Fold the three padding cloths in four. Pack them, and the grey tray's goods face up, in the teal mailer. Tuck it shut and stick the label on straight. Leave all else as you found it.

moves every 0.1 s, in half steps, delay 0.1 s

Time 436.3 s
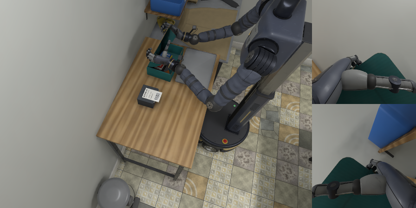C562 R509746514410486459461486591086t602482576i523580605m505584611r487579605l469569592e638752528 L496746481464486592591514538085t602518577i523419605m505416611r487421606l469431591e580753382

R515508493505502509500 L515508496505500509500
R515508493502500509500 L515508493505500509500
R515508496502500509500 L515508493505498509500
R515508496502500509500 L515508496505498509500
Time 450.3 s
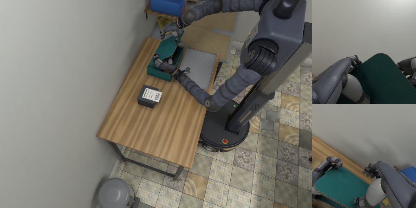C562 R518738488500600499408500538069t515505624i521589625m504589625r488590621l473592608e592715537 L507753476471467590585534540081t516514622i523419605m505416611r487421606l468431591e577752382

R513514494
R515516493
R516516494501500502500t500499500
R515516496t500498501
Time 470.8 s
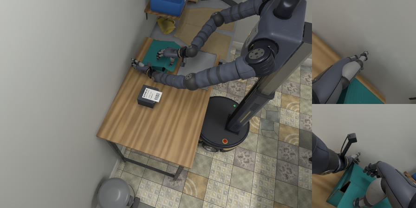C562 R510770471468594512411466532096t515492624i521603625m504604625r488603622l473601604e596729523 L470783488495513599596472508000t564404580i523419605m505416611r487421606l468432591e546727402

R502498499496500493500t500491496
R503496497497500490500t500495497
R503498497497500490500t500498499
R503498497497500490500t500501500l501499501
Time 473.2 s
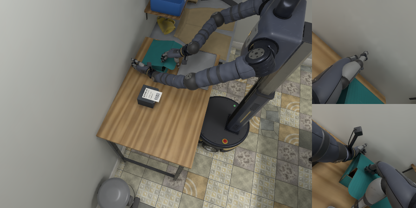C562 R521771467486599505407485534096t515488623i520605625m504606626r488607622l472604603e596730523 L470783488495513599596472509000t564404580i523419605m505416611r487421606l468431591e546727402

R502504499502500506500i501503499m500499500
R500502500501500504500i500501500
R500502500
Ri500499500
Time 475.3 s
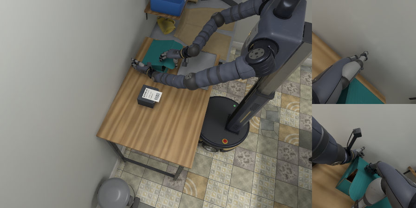C562 R517772469477597509409476533096t515488623i521606624m504607625r488607622l472604603e597730524 L470783488495513599596472509000t564404580i523419605m505416611r487421606l468431591e546727402

R494496502502500506500
R493494504502500506500
R493494504502500506500
R493494504502500506500
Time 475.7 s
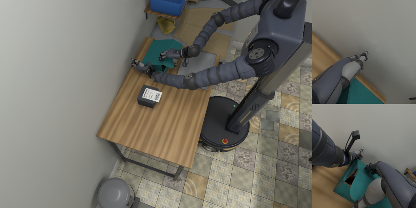C562 R516771469473596510410471532096t515487623i521606624m504607625r488607622l472604603e597730524 L470783488495513599596472509000t564404580i523419605m505416611r487421606l468431591e546727402

R490496503501500504500
R488496505501500504500
R488496505501500504500t500503501 Ll501500500
R490498503501500504500
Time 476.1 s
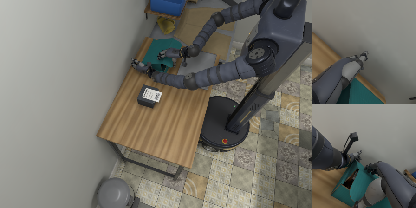C562 R513770470470595511411468532096t515485622i521606624m504607625r488607622l472604603e596729524 L470783488495513599596472509000t564404580i523419605m505416611r487421606l468431591e546727402

R488500505502500506500t500504501 Ll500501500
R488502505
R488502505501500504500t500505501
R490500506t500505502
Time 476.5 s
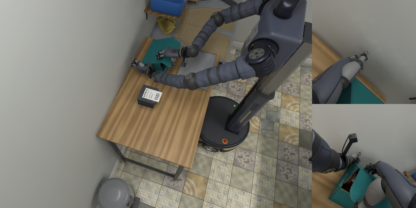C562 R511770470467594512412465532096t515486622i521606624m504607625r488607622l472604603e596729524 L470783488495513599596472508000t564404580i523419605m505416611r487421606l468431591e546727402

R491500505
Rt500506502
Ll500502499
Rt500507502
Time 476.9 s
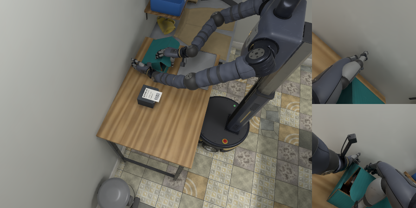C562 R511769471467594512412465532096t515487623i521606624m504607625r488607622l472604603e596729524 L470783488495512599596472508000t564404580i523419605m505416611r487421606l468431591e546727402

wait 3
Rm500499500 Ll500502499
Rt499505501
hold
Rt499506501
hold
hold
Rt500505501
Rt500503501i500499501
Rt500502500
Rm500498501
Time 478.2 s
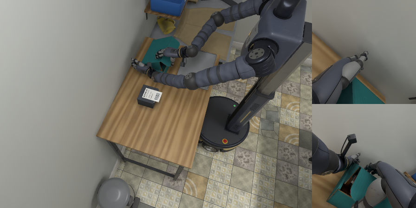C562 R510769471466593512412464532096t515490623i521606624m504607625r488607622l472604603e596729524 L470783488495512599596473508000t564404580i523419605m505416611r487421606l468431591e546727402

hold
Rt499503501
hold
Ll499502499
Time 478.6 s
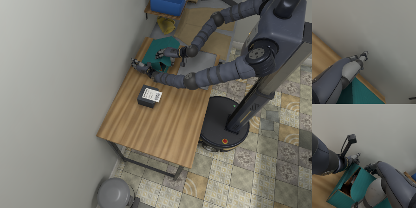C562 R510769471466593512412464532096t515489623i521606624m504606626r488607622l472604603e596729524 L470783488495512599596473508000t564404580i523419605m505416611r487421606l468431591e546727402

hold
Rt500504501
Rt500503501
Rm500499500
Ri500499500 Ll500503500
hold
Rt500504501
hold
Ri499498501 Ll500502499
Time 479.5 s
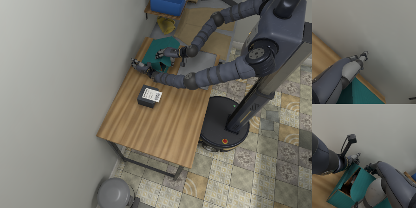C562 R510769471467593512412464532096t515488623i521605624m504606625r488607622l472604603e596729524 L470783488495512599596473508000t564404580i523419605m505416611r487421606l468432592e546727402

Ri499497501m500499500
Ri500496501
Ri500496501
Ri500495501 Ll500502499
hold
Ri500494502
Ri500493502
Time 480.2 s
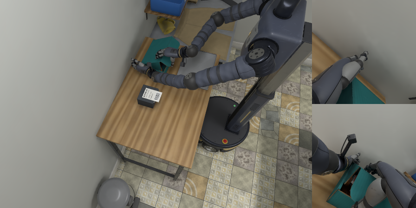C562 R510769471466593512412464532096t515488623i521604625m504606625r488607622l472604603e596729524 L470783488495512599596473508000t564404580i523419605m505416611r487421606l468432591e546727402

Ri500491503
Ri500491502
R498504501501502502500i500490502
R497504503m500501500
R496504501t499504501m500501500 Ll500502498
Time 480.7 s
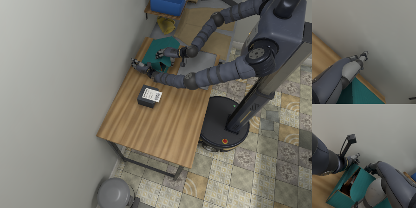C562 R510769471465593513413463532096t515488623i521603625m504606625r488607622l472604603e596729523 L470783488495512599596473508000t564404580i523419605m505416611r487421606l468432591e546727402

R494504502501500502500i499489503
R493506504501502504500
R490508503501502504500t500505501 Ll500502499
R488508505501502502500
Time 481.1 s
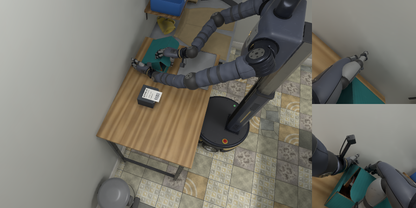C562 R509769471462591514415459532096t514488622i521601626m504606625r488607622l472604603e596730523 L470783488495512599596473508000t564404580i523419605m505416611r487421606l468430591e546727402

R487510506 Ll500503499
R487510506 Ll500504499
R485510507498502494500i500492502 Ll500505499
R485510507498502491500t501504501
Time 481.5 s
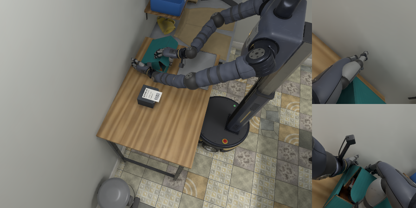C562 R507770472462591514415459532096t514488623i521602626m504606625r488607622l472604603e595729522 L470783488495512599596473508000t564404580i523419605m505416611r487421606l468429591e546727403

R485510507497502490500t502504501i500492502e489490496 Ll500506499
R487510506i500491502e487488498 Ll500506498
R487508506498500491500i500491502e492492496
R488510505497500490500i500491502e493494495 Ll500506498
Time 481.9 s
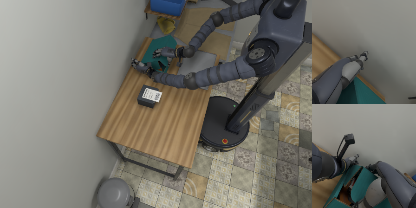C562 R505770473464593513413462533096t514489623i521604625m504607625r488607622l472604603e594728522 L470783488495512599596473508000t564404580i523419605m505416611r487421606l468430591e546727402

R488510505497502490500t502503501
R488510505497502490500 Ll500506498
R491510505497500490500i500489503m500499500 Ll500506498
R493510504497500490500i500488503 Ll500506498
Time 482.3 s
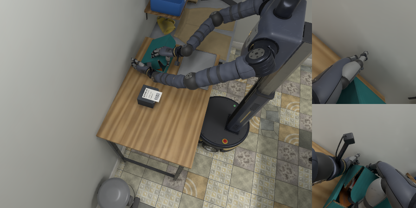C562 R503770474468594512412466533096t515487622i521604625m504607625r488607622l472604603e593727521 L470783488495512599596473508000t564404580i523419605m505416611r487421606l468431591e546727402

R493510504497502490500t503505501 Ll500506497
R493510504498502491500t502506501i500487503
R494512502498500491500 Ll500507497
hold
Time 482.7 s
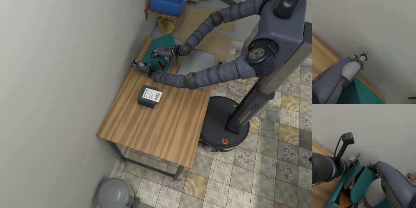C562 R502770474470595511411468533096t515489622i521604625m504607625r488607622l472604603e592726521 L470783488495512599596473508000t564404580i523419605m505416611r487421606l467431591e546727403

hold
Rm500499500
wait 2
Ll501506497
hold
Rm500499501
hold
Ll500506498
Ri501487503
hold
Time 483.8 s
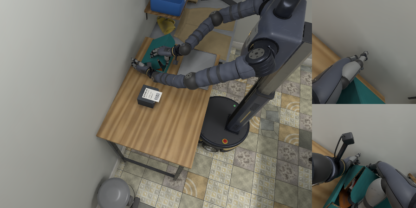C562 R502770474470595511411468533096t515488622i521604625m504607626r488607622l472604603e592726521 L470783488496512599596473507000t564404580i523419605m505416611r487421606l467432591e546727403

hold
Ll500506498
hold
Ri500488503
Rm500499500
hold
Ll500505498
hold
Rt501504501
Ll499505498
Rm500499500
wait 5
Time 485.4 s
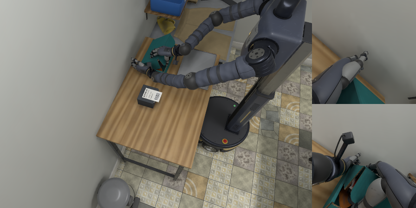C562 R502770474470595511411468534096t515488622i521604625m504606625r488607622l472604603e592726521 L469782488495512599596474508000t564404580i523419605m505416611r487421606l464433591e546727402

Ll499504498
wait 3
Ll499505498
hold
hold
Rt500504501
hold
Ll499505499
R500510500500502494500t501504501
R500512500499502496500
R500512500500502497500
R501512502500500497500
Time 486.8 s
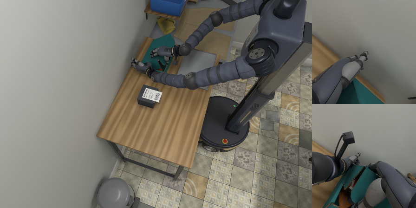C562 R501771474469594512412467534096t515488622i521603625m504606625r488607622l472604603e592726521 L469782488495512599596474508000t564404580i523419605m505416611r487421606l464433592e546727402

R498512501502500499500 Ll500504498
R498512501500502500500
R498512501500502500500m500501500
R498512501502500499500i499489502 L503506500
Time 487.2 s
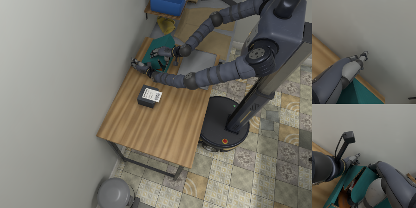C562 R501771474466593513413463534096t515489622i521602625m504606625r488607622l472604603e593727520 L469782488495512599596474508000t564404580i523419605m505416611r487421606l465433591e546727402

R497512503502500499500t502503501
R496510501500502500500
R494510502501502502500
R494512502501500502500i500490502
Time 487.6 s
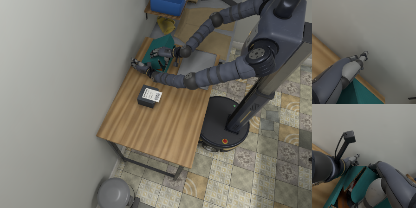C562 R500772474463592514414461533096t515488622i521599626m504607625r488607622l472604603e593727520 L469782488495512599596473508000t564404580i523419605m505416611r487421606l465433591e546727402

R495510504501500502500 Ll499503498
R495510504
R494510502501502502500
R496508501500502503500
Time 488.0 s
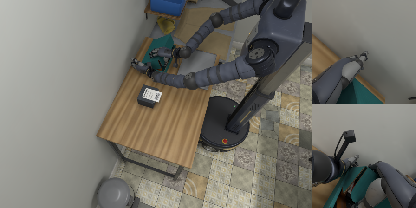C562 R499772475460590516416457533096t515489623i521596627m504607625r488607622l472604603e593728519 L469782488495512599596473508000t564404580i523419605m505416611r487421606l465433591e546727402

R496508501500500503500
R497506503501500502500
R497506503503500503500i499496501 Ll499502499
R496506501503500503500
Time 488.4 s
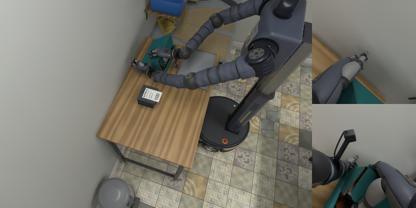C562 R498773476458589517417454532096t516490623i521594627m504607625r488607622l472604603e593728519 L469782488495512599596473508000t564404580i523419605m505416611r487421606l465434590e546727402

R496504501501500504500i499498500
R496502501501502504500t501502501i500501500 Ll499502500
R496504501501502504500
R496502501501500504500t501502500i501506499
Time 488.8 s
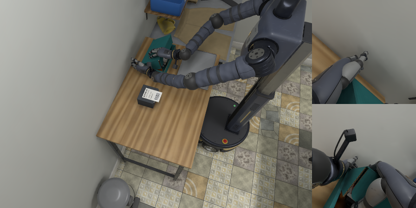C562 R497773476455587518419451532096t515489623i520594627m504607625r488607622l472604603e593729518 L469783488495512599596473508000t564404580i523419605m505416611r487421606l465433591e546727402

R497502500502500506500i501510497 Ll499501500
R497502500i501510497
R497502500501500504500t501502501
Rt501502501 Ll499501499
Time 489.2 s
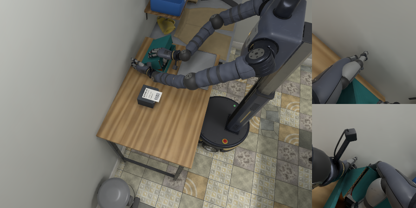C562 R496773476452585519420448531096t515490623i521605624m504607625r488607622l472604603e594729518 L469783488495513599596473508000t564404580i523419605m505416611r487421606l465433591e546727402

R498502501501500502500
hold
hold
hold
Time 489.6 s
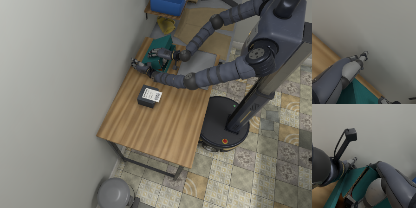C562 R496774476451585520421448531096t516491623i521605624m504607625r488607622l472604603e594729518 L469783488495513599596473508000t564404580i523419605m505416611r487421606l465433591e546727402

hold
hold
Rt500502500 Ll499501500
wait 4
Ll499501499
hold
hold
Rt500502501
Ll499500500
hold
R498500501
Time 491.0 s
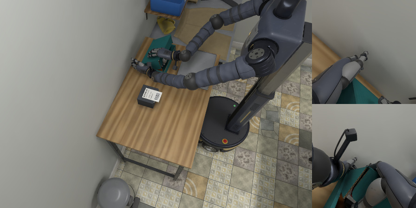C562 R496774476451585519421448531096t515491623i521605624m504607625r488607622l472604603e594729518 L470783488495513599596473508000t564404580i523419605m505416611r487421606l466432591e546727402

hold
hold
hold
Ll499501500
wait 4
Ll498502499
hold
Rt500502500
hold
hold
R500500500
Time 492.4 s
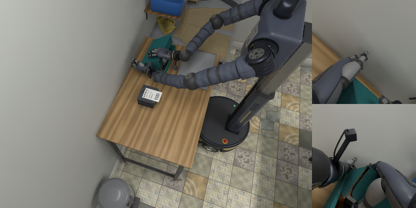C562 R496774476451585520421448531096t516492623i521605624m504607625r488607622l472604603e594729518 L469783488495513599596473508000t564404580i523419605m505416611r487421606l465432591e546727402

hold
hold
Ll499501500
hold
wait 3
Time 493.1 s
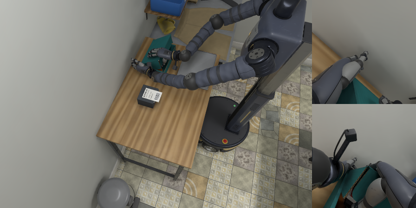C562 R496774476451585520421448531096t515491623i521605624m504607625r488607622l472604603e594729518 L470783488495513599596473508000t564404580i523419605m505416611r487421606l466432591e546727402

hold
hold
hold
hold
hold
Ll499502499
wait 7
Ll499501499
hold
hold
hold
hold
hold
Ll499501500
hold
hold
hold
hold
hold
hold
Ll498502500
hold
hold
hold
hold
Rt501502501 Ll499501499
hold
hold
hold
hold
Rt500502500
hold
hold
hold
hold
hold
R502500499
